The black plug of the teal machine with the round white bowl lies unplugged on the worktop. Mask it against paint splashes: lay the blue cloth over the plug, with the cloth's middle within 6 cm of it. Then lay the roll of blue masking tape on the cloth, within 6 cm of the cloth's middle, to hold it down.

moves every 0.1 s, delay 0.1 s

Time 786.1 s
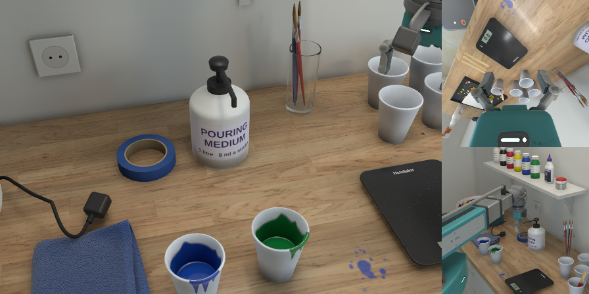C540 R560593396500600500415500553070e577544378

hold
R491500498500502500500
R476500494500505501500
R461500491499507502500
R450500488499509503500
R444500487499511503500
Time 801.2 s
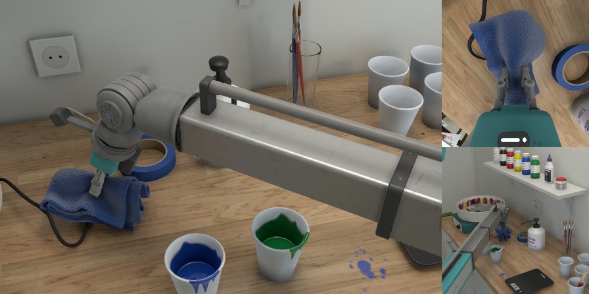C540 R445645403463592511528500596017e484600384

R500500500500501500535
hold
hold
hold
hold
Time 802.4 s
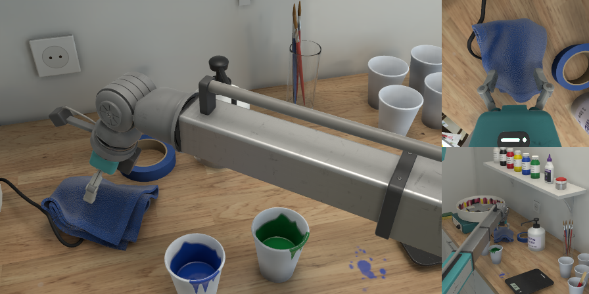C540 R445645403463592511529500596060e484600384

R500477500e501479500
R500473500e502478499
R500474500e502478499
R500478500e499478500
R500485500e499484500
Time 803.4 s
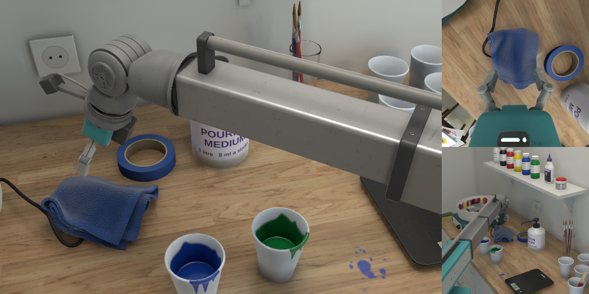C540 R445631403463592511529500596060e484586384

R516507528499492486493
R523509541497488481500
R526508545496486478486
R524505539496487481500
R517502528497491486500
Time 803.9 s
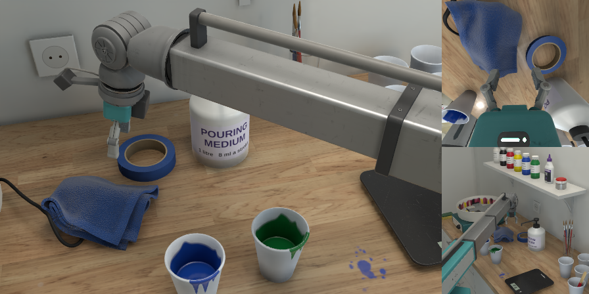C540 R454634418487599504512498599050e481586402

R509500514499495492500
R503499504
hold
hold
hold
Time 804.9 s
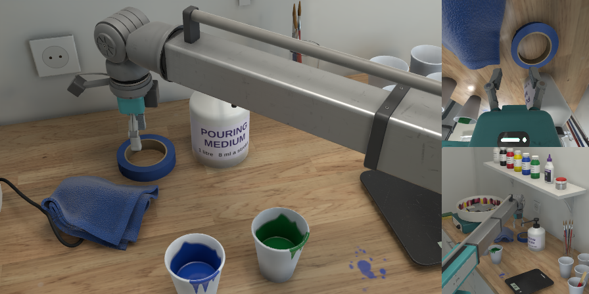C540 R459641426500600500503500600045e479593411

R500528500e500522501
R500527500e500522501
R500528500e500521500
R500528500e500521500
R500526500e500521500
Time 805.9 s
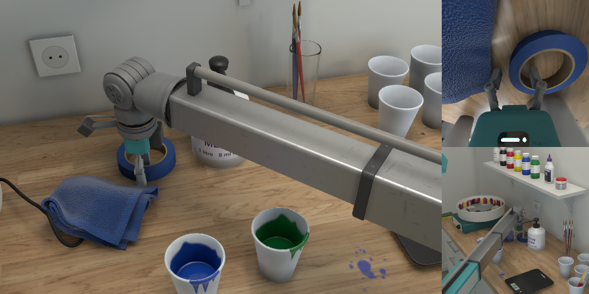C540 R459660426500600500503500600046e479611411

hold
R500499500500500500460
R500499500500500500460
R500500500499500500460
R500500500499500500461
R500500500500500500500
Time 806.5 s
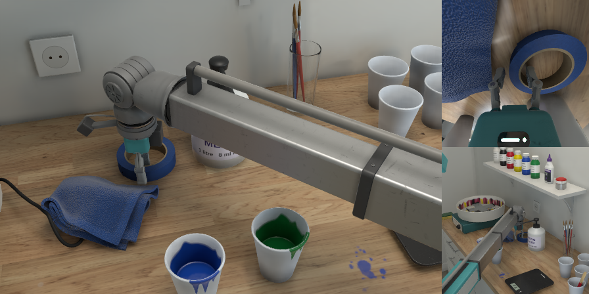C540 R459660426500600500503500600032e479611411

hold
hold
hold
hold
hold
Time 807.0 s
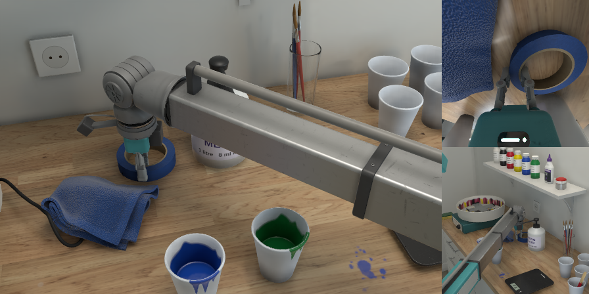C540 R459660426500600500503500600015e479611411

R500498500
R500492500e500493499
R501484500e500485499
R501477500e500480499
R500472500e500478499
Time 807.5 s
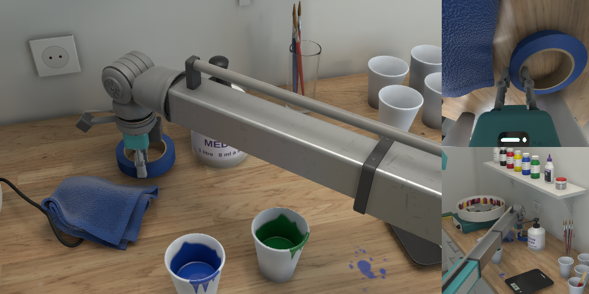C540 R459657426500600500503500600015e479608411

R500471500e500478499
R500471500e500478499
R500472500e500479499
R500472500e500479499
R500476500e500479499
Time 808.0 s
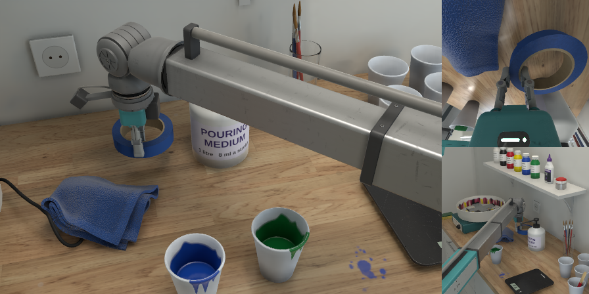C540 R458644426500600500503500600015e479595411

R501483500e500484499
hold
R500500500
hold
hold
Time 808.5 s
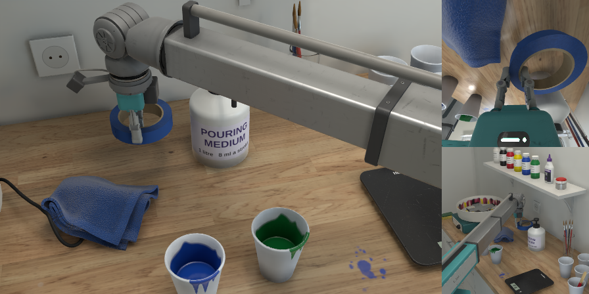C540 R459637426500600500503500600015e479588411

R496499487500495500500
R492499472500488500500
R488499459501483500500
R486500453501480500500
R485500450500478500500
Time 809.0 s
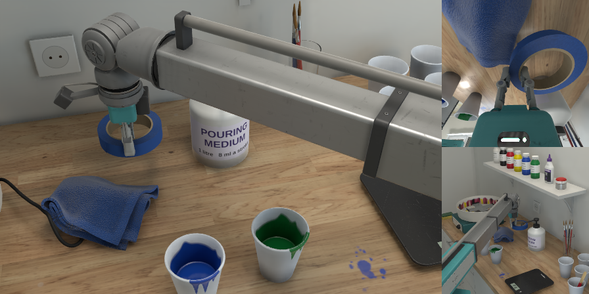C540 R455637415500600500487500599015e476588401

R485500452500479500500
R488499461500483500500
R492499472500488500500
R496499486500494500500
hold
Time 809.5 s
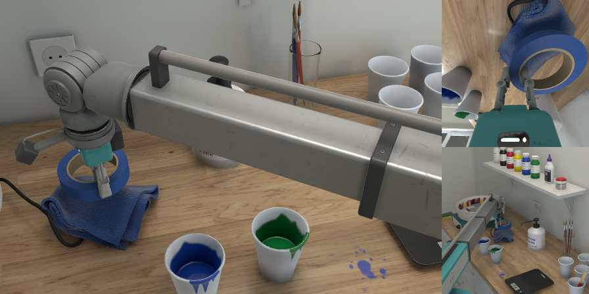C540 R448637392500600500455500589015e470588380

R500500500
hold
hold
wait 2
R500501500
hold
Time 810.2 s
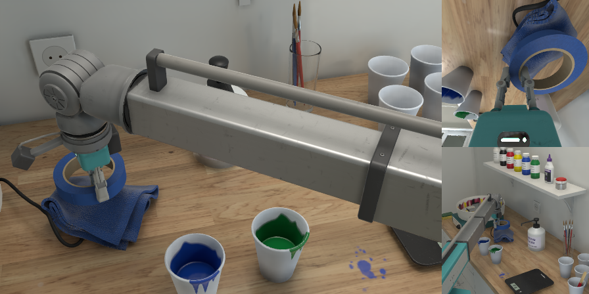C540 R448637391500600500453500588015e470589379

R500502500
hold
R500502500
R500502500
R501503500
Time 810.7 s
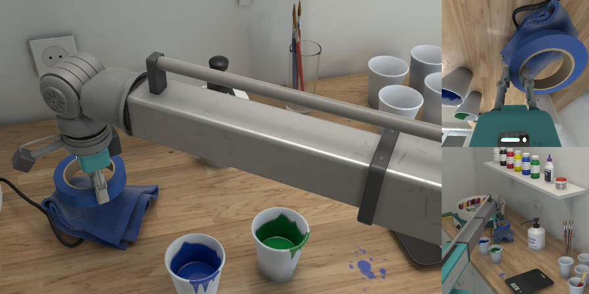C540 R448639391500600500453500588015e470590379

R501503500
R500503500
R500503500
R500503500
R500503500
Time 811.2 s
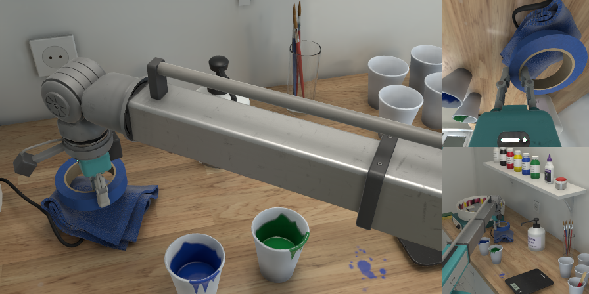C540 R448640391500600500453500588015e470592379

R500504500
R500505500
R500505500
R500504500
R501504500
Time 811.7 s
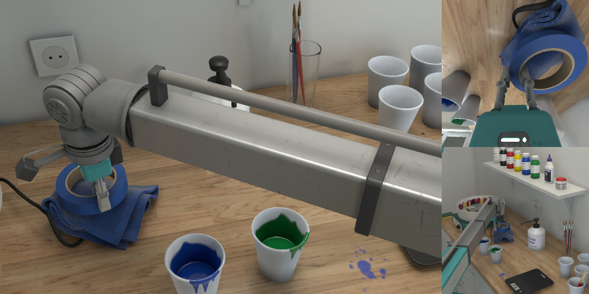C540 R448643391500600500453500588015e470594379

R501505500
R500505500
R500505500
R500505500
R500505500
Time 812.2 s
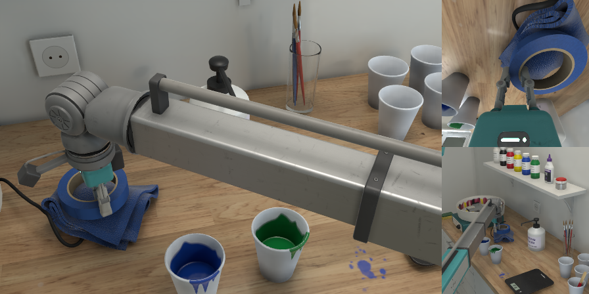C540 R448646391500600500453500588015e470596379

R500505500
R500505500
R500505500
R500505500
R501504500499499500500
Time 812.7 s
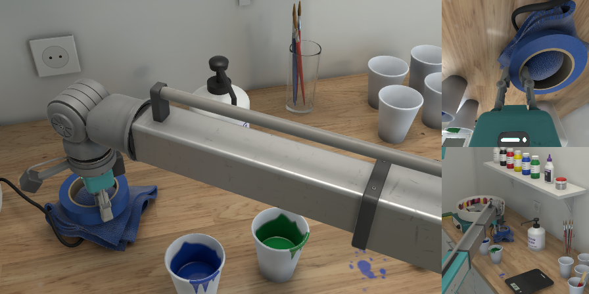C540 R448649391500600501453499588015e470600379

R501504500
R500505500500500500500
R500505500
R500498500e500498501
hold
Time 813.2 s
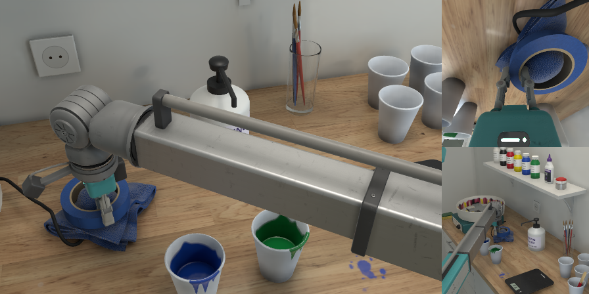C540 R448651391499600501453499588015e470602379

hold
hold
hold
R500500500500500500514
hold
hold
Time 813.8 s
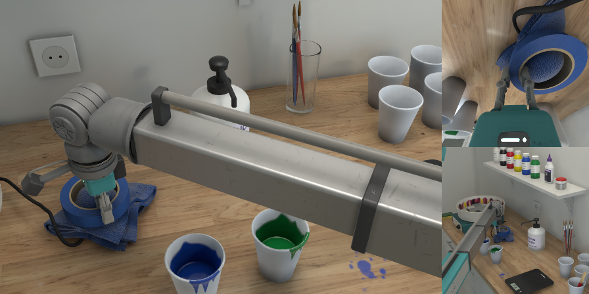C540 R448650391500600500453500588017e470601379

hold
hold
hold
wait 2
R500498500
R500493500e500493501
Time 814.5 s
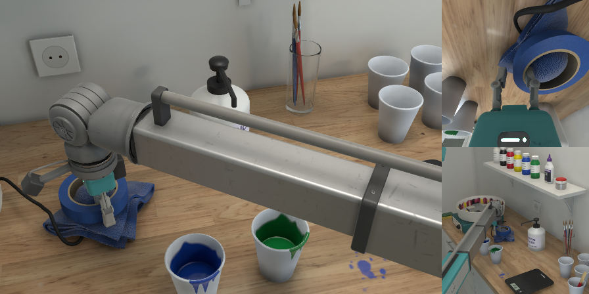C540 R448650391500600500453500588029e470601379

R500484500e500485501
R501477500e500479501
R501476500e500478500
R500479500e500479500
R500486500e500486500
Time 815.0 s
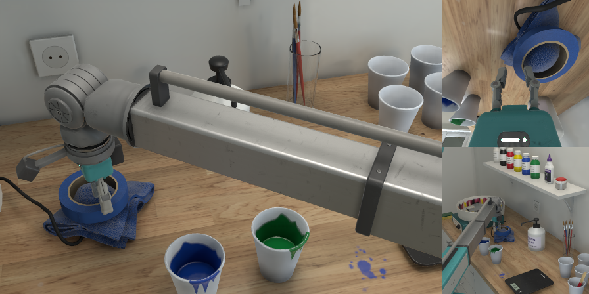C540 R448641391500600500453500588029e470592379

R500495500
hold
hold
hold
R516500501500500500506
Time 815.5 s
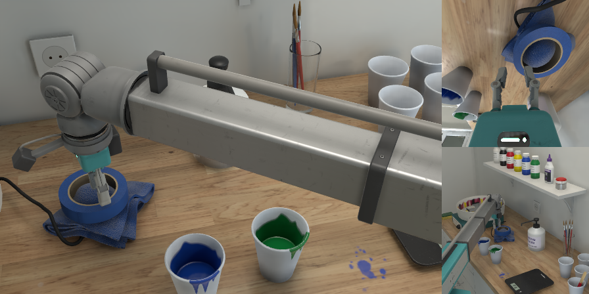C540 R448638391500600500453500588029e470589379

R533500501500500500517
R548499501
R556500502500500500524
R560500503
R558499502500500500521
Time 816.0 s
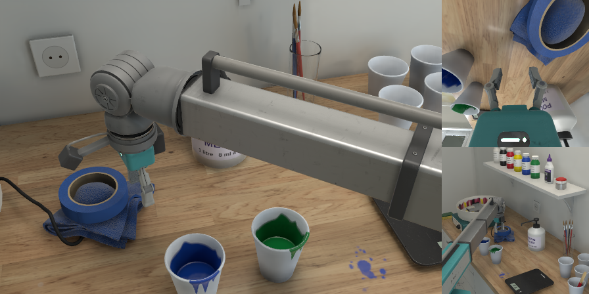C540 R470638392499600500453500588054e495589379

R547499501
R534500501
R517501501
R505500501
hold
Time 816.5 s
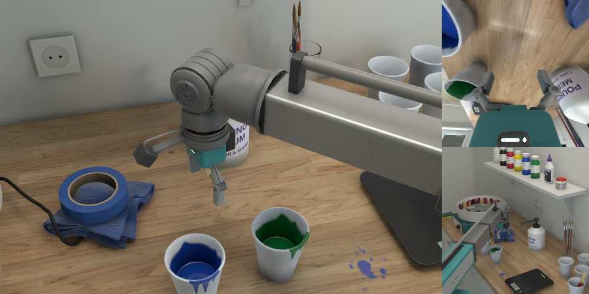C540 R489638393499600500453499588070e511589379

hold
hold
hold
hold
hold
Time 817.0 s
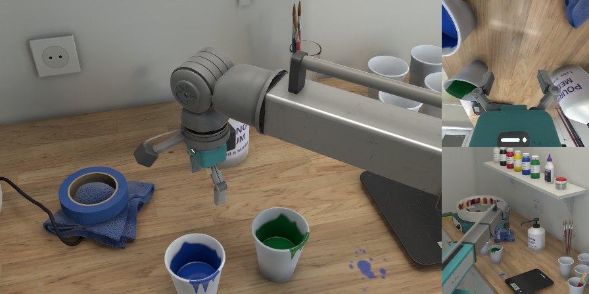C540 R489638393499600500453500588070e511589379

hold
hold
hold
hold
hold
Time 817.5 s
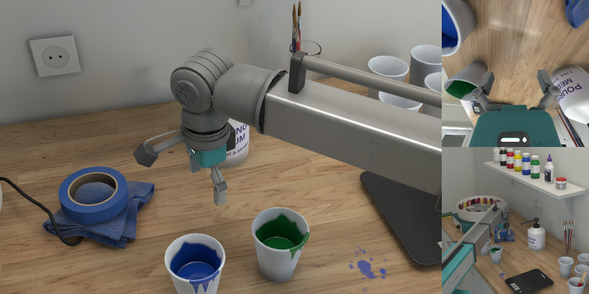C540 R489638393500600500453500588070e510589379

done
